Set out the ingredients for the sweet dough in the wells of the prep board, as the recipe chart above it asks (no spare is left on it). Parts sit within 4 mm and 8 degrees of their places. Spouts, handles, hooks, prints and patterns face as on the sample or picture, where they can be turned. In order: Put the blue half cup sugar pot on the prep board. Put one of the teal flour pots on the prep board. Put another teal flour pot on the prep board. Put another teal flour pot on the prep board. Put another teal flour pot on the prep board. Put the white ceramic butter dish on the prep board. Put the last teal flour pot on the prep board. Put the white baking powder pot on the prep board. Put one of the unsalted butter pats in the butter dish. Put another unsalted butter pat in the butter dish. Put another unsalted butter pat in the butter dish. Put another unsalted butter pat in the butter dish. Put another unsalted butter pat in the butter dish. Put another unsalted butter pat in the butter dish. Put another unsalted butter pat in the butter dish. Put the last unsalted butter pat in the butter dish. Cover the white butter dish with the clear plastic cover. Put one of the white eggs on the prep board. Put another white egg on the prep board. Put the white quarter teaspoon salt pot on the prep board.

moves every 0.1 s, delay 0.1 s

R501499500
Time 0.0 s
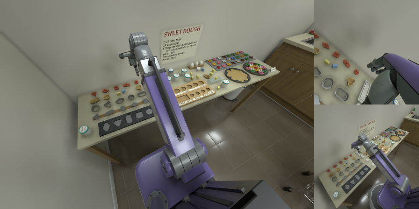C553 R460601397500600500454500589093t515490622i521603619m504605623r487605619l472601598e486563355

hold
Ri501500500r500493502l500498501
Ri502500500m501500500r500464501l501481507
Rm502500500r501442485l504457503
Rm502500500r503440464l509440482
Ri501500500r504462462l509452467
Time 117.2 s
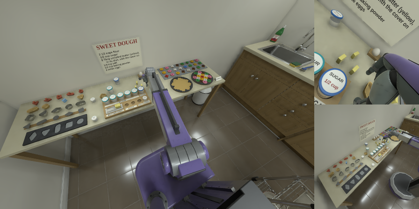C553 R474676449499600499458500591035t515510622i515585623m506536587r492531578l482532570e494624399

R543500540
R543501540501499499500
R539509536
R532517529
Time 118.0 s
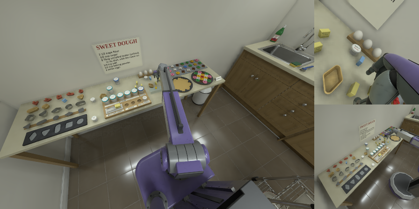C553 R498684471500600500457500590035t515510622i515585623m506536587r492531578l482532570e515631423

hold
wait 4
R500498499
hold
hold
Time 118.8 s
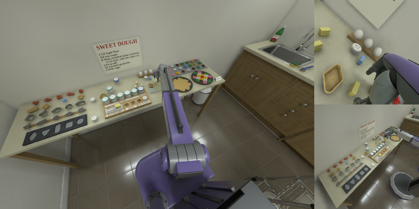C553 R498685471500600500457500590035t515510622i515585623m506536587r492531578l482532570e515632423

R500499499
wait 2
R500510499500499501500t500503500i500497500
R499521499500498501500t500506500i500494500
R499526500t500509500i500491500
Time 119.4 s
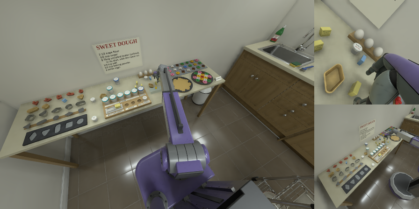C553 R498687471500600500456500590033t515512622i515583623m506536587r492531578l482532570e515633423

R500522500500499500500t500509500i500490500
R500515499t500507500i500489500
R500508499t500505500i500494500
R500503499t500504500i500495500
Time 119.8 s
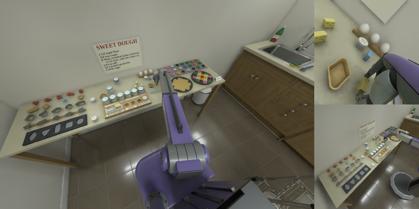C553 R497696471500600500455500589017t515521622i515570623m506536587r492531578l482532570e515641424

Rt500502500i500497500
Rt500504500
Rt500503499i500495499r500500499
Rt501508498i501491499m500498496r500499496l501500497
R501498499l502499496
R501490499i501492499m500498496r500499496
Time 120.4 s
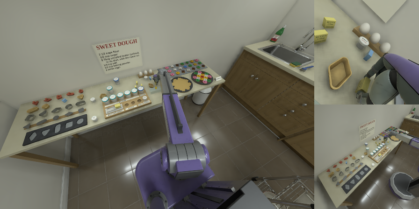C553 R497696472500600500455500589013t515524622i515567623m506536586r492531577l482532569e515642424

R500480499m500498496r500499496l501499496
R497466496m500498496r500499496l501499496
R493455492499500499500m500499496r500499496l501499496
R482453483m501499496r500499496l501500497
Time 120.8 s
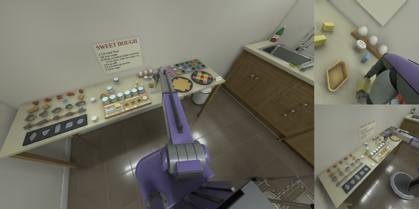C553 R497689471500600500455500589011t515523622i515566623m506533580r492529572l483531564e515636423

R472458474498501499500m501499496r500499496
R463470465498501499500
R458481460497501499500m500500497r500500497l500501498
R456491458497500499500
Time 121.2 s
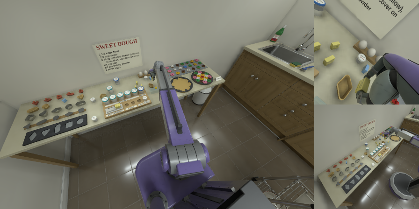C553 R487674462501600498456503590010t515523622i515566623m507532576r492528569l483531560e506622415

R456496458497500499500
R455498458497501499500m500500498r500500498
R455499458497501499500
R455499458497500499500
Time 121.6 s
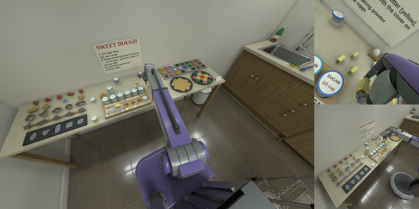C553 R469671446503600494457507590011t515523622i515566623m507532574r492529567l483531559e490619401

R456499458497500499500r499501498
R455499458497501499500
R455499458497501499500
R456499458497501499500
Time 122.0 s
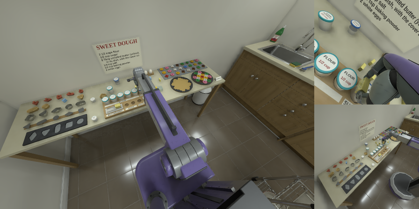C553 R451671429505599490458511590011t515523622i515566623m507532573r492529566l483531558e475618388

R456499458497500500500
R456499458497500500500
R456499458497500499500
R456498459497501499500
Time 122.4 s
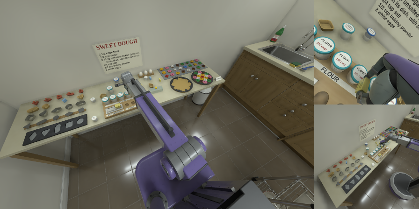C553 R433671413506599487459515590011t515523622i515566623m507532573r492529566l483531558e459618375

R455499458497501499500
R456500459497501500500
R458503460497500500500
R465512466498500500500
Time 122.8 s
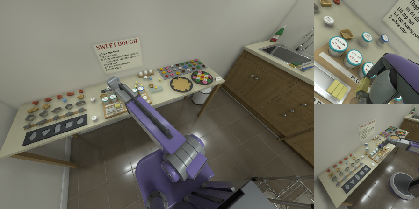C553 R415671396508598483461518590011t515523622i515566623m507532573r492529566l483531558e443617363

R474522475498500500500
R486526486
R495522495
R501513499
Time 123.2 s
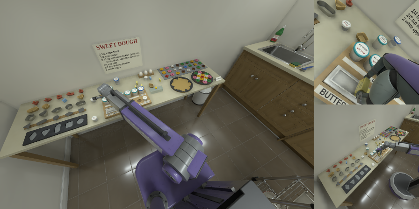C553 R404679386508598481461521590011t515523622i515566623m507532573r492529566l483531558e434623355

hold
hold
R501499500
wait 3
R502499500
hold
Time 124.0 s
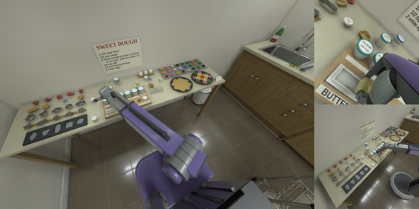C553 R404682385508598481461521590011t515523622i515566623m507532573r492529566l483531558e433626355

hold
hold
R503504502500501499500
R504510504499501499500
R503511504500500500500
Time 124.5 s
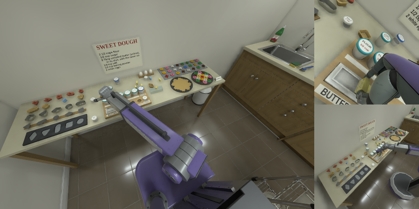C553 R404684386508598480461521590011t515523622i515566623m507532573r492529566l483531558e433626355

R501507502502500501500
R502504499508500503500
R504504496513500505500
R505504495513500506500
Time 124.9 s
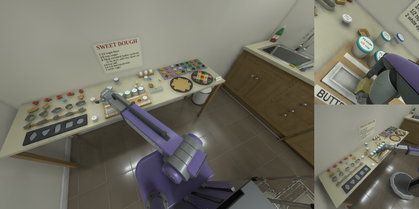C553 R405687386506599486461515591011t515523622i515565623m507532573r492529566l483531558e434630355

R504503496511500505500
R503501498506500503500
hold
hold
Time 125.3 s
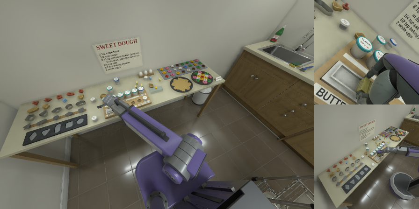C553 R406688386501600499461501592011t515523622i515565623m507532573r492529566l483531558e439634347

Rt500507498i501496499r500500499
R501498500t500502500i500499500
Rt500499500i500499500r499500500
Ri500499500r499500500
Rt500499500i499500500r500500499
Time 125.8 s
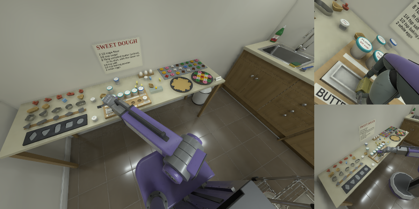C553 R406688386501600499461501592013t515522622i515567623m507532573r492529566l483531558e439634346

R501498500t500499500i500501500r500500499
R502491500t500497500i500503500
R504483502t500494500i500508500m500501503r500500503l500500503
R512474509t500492500i500512500m499502507r500501507l500500504
R520470518t500491500i500513500m499501506r500501507l500500508
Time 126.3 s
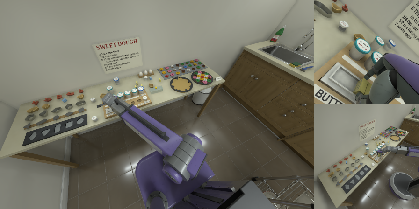C553 R406685386500600499461501592018t515518622i515570623m507533573r492529567l483531559e439631347

R531474529t500492500i500511500m500501503r500501507l500501505
R538484536t500495500m500501503l500501505
R542493541t500499500m500501503r500501503
R543497542501501500500t500501500m500502507l500500505
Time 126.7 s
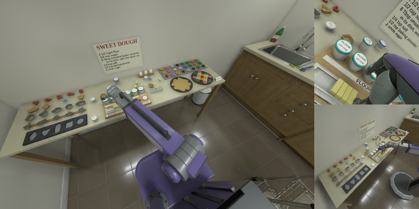C553 R416676396500600498461502592035t515509622i515584623m507534579r492530576l482532566e448624355

R543499541m500501503r500501501
R544499541m500501503l500500502
R543499540t500501500m500501502l500501501
R543499541
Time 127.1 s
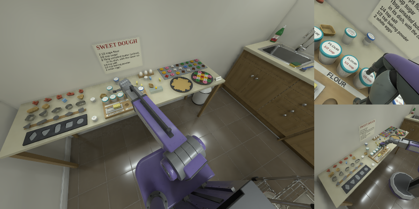C553 R433675412500600499461501592036t515510622i515585623m507536584r492531578l482532570e462624368

R543499541
R543499541
R543499541501501500500
R544499541
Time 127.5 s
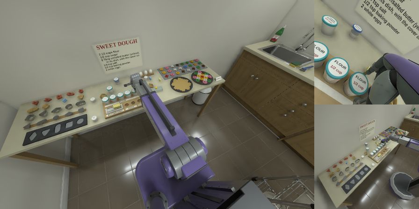C553 R449675429500600499461501592036t515510622i515585623m507536586r492532578l482532570e475624382

R544499541
R543499541
R543499541
R542499540500501500500
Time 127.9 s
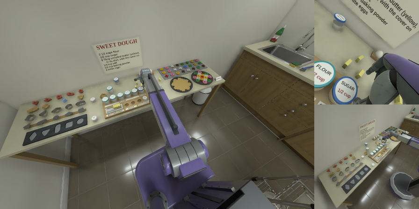C553 R466675445500600499462501592036t515510622i515585623m507536586r492532578l482532570e488624397

R543498540
R542499540501501500500
R543499540
R543499540
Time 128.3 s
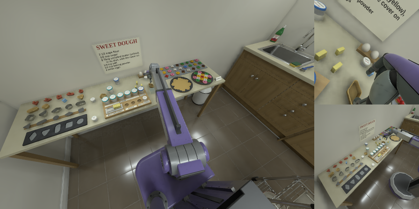C553 R483675461500600499463501593036t515510622i515585623m507536586r492532578l482532570e502624413

R543499541
R541501539
R537509535
R531517529
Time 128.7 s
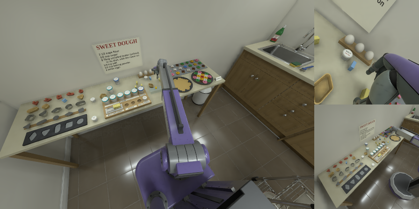C553 R500675478500600499463500593036t515510622i515585623m507536586r492532578l482532570e516624428

R520521518
R511519508501501499500
R503512501
hold
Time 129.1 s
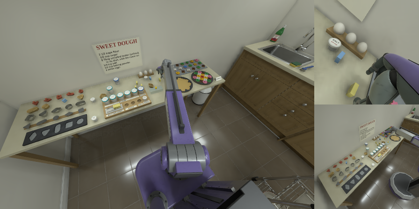C553 R508683486500600500463500593036t515510622i515585623m507536586r492532578l482532570e523631437

hold
hold
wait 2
R499498499
hold
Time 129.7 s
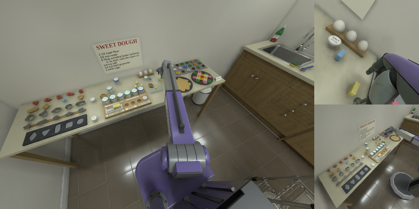C553 R509684486501600500464500593036t515510622i515585623m507536586r492532578l482532570e523632436

hold
hold
R500510499500500501500i500498500
R500522499t500504500i500495500
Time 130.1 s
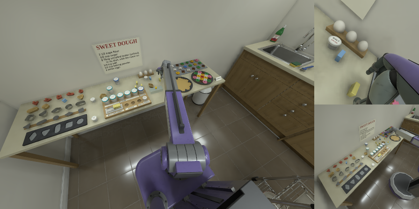C553 R508684486501600500464500593036t515510622i515585623m507536586r492532578l482532570e522632436

R501527499t500507500i500492500
R501524499500501500500t500510500i500490500
R500516499t500508500i500489500
R500510499t500506500i500489500
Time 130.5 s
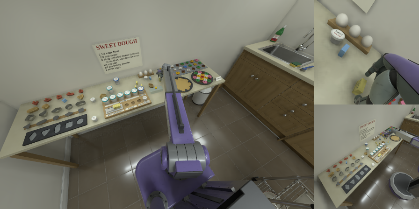C553 R508693486500600500464500593025t515516622i515577623m507536586r492532578l482532570e523640437

Rt500505500i500496500
Rt500505500i500496500
hold
Rt500501499
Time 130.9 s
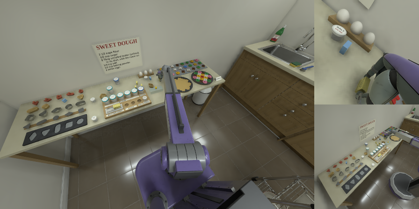C553 R508696486500600500464500593014t515523623i515569623m507536586r492532578l482532570e523642437

Rt501506498i501493499m500499499r500499498l500500499
R500497499t501508498i501491499m500498496r500499496l501499496
R500490499t500509498i501491499
R500480499m500498496r500499496l502499496
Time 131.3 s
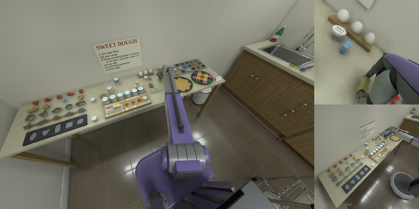C553 R508696486500600500464500593012t515524622i515567623m507536585r492531577l482532569e523642437

R498466496499500500500t500508498i501493499m500498496r500499496l501499496
R493457492m500499496r500499496
R483454483499499500500m500499496r500499496l501500496
R473459474498499499500m500499496r500499496
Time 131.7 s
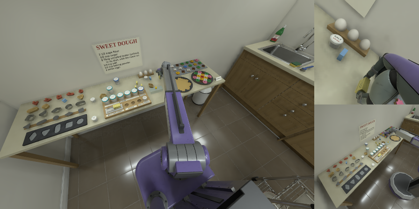C553 R507685485500600499464501593011t515523622i515566623m507533580r492530572l483531563e521632436

R465470465t501509498m500499496r500499496l501500497
R460481461498500499500
R457490458498500500500m500500497r500500497
R457495458497499500500
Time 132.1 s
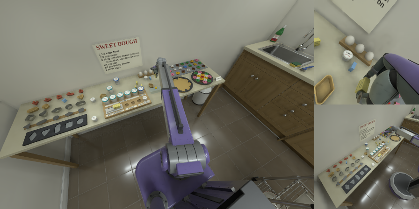C553 R494673473501600497464503593011t515523622i516566623m507532575r492529568l483531559e510621425

R457498458497499499500
R456499458
R456498458498500499500m500500499r499500498
R456498457497499500500
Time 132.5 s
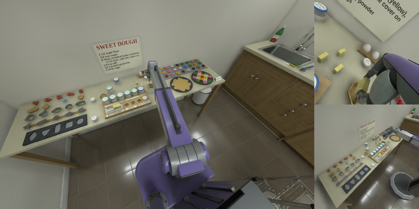C553 R477672457502600494463506593011t515523622i516566623m507533573r492529567l483531559e495619410

R457499458497499500500
R457499458497499499500
R457499458497499499500
R457499458497499499500
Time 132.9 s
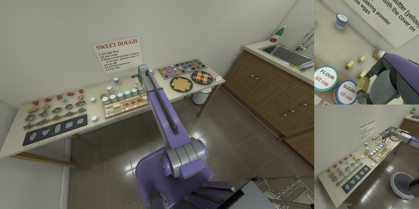C553 R459671440504600491463510592011t515523622i516566623m507533573r492529567l483531559e481618397

R456499458497500500500
R456499458497500500500
R457499458497499500500
R458499458497499499500
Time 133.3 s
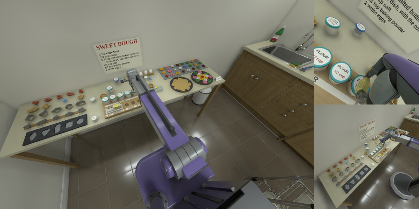C553 R442671423505599488462513592011t515523622i516566623m507533573r492529567l483531559e466618384

R458498459
R457498459497500499500
R457499458
R457499458497499500500
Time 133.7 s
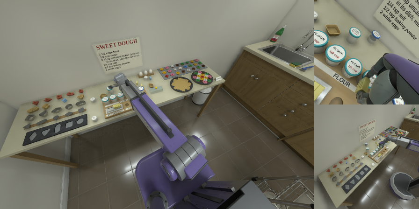C553 R425671407507599485462517591011t515523622i516566623m507533573r492529567l483531559e451617371

R457500458498499500500
R459503460498499500500
R466513466498500500500t502509498r500501498
R475522475498500500500
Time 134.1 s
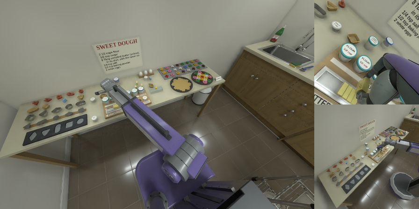C553 R407672391508598482461519590011t515523622i516566623m507533573r492529567l483531559e436617359

R487525487
R496522495
R501513499
hold
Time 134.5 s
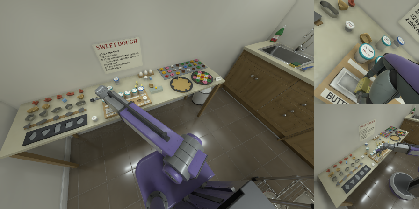C553 R400681384508598481462521590011t516523622i516566623m507533573r492529566l483531559e430624354

R502500500
hold
hold
hold
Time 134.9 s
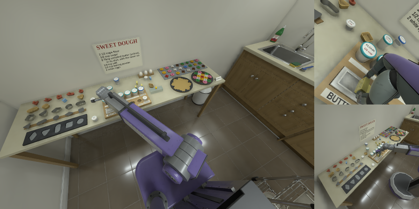C553 R401682384508598481461521590011t516523622i516566623m507533573r492529566l483531559e430626354

hold
R502499501
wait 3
R503505501500499500500
R504510502500498500500
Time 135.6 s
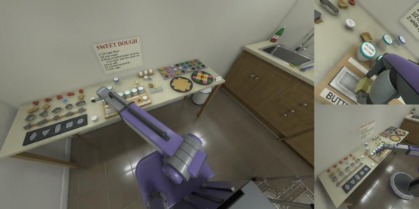C553 R401682384508598481461521590011t516523622i516566623m507533573r492529566l483531559e431626354

R504511503501498500500
R502507502503499501500
R502505499508500503500
R503504496512500506500
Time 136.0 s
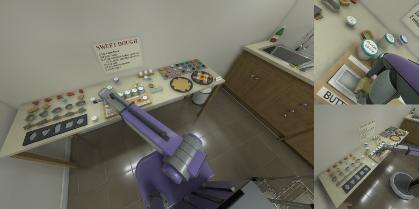C553 R402686385508598482459520589011t516523622i516566623m507533573r492529566l483531559e431629355

R504504495513500506500
R504503496511500505500
R503501497
hold
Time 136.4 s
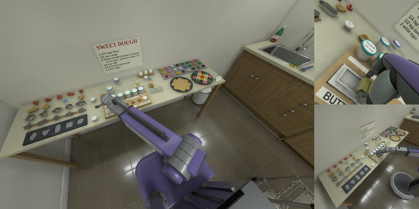C553 R402688384501600498459503591011t516523622i516565623m507533573r492529566l483531559e436634346

Rt500509498
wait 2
Rt500504499i500497499r500500499
R501498500t501500500i500499500r500500501l501500500
Rt500499500i500501500r499500500l499500500
Rr500500499l499500500
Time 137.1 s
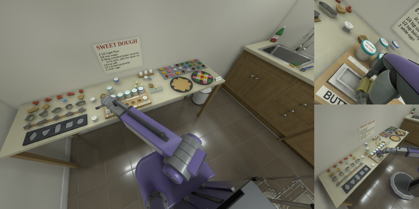C553 R402688384501600499459501591012t516522622i515566623m507533573r492529566l483531559e437634345

Rt500499500i500501500r500500499l501500500
R501498500i500502500l501500500
R501491500t500495500i500506500m500500501r500500501l501500501
R502483501t500493500i500511500m500501507r500500503l500501504
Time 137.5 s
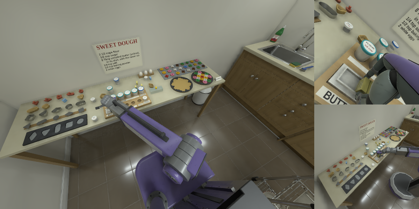C553 R402688384501600499459501591014t516521622i515567623m507533573r492529566l483531558e437634345

R507472507t499491500i499513500m500502506r499501505l500500505
R514467516500501500500t499490500i499512500m500501505r499501506l500500506
R523474530500502501500t499494500i500508500m500501503r499502505l500501507
R530486541500503500500m500501503r500501503l500501506
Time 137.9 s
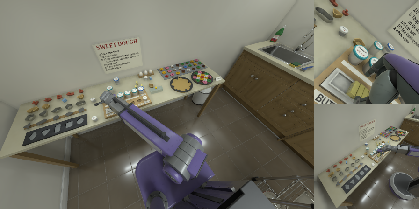C553 R405679387501600499459501591031t515511622i515581623m507534579r492530572l483531563e439626347

R535495548500504500500t500501500m499501503r500501503l500502505
R536498549501504500500m499502506r500500502l500501502
R536499548501504500500m500501503r500500502l500501502
R537499548501504500500m500501503l500500502
